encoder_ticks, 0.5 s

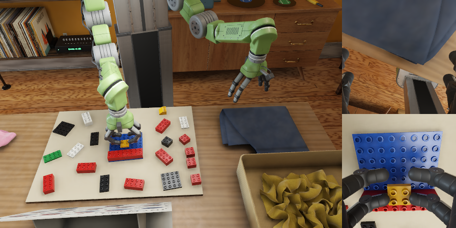R joints -2 -13 49 73 125 141 46, 471 -180 53, 0 0 -100, 14 99 0, 22, tips 18 -19 131, 18 19 131, -18 21 131, -18 -20 131. L joints 21 -30 86 58 118 150 -161, 427 327 143, 0 0 -100, 20 -98 0, 126, tips 18 74 147, 18 -74 147, -18 -74 147, -18 74 147. Torso joints 730. Base. Camera 1138 -145 824, -69 15 -71, 24 97 -2
2020,1904,2601,2884,3473,3655,2567,22,18,-19,131,18,19,131,-18,21,131,-18,-20,131,2283,1707,3023,2706,3392,3759,217,126,18,74,147,18,-74,147,-18,-74,147,-18,74,147,730,0,0,2048

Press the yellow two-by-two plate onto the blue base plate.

2023,1932,2559,2859,3497,3629,2584,22,18,-19,131,18,19,130,-18,11,126,-18,-11,127,2283,1706,3024,2707,3392,3759,217,126,18,74,147,18,-74,147,-18,-74,147,-18,74,147,730,0,0,2048
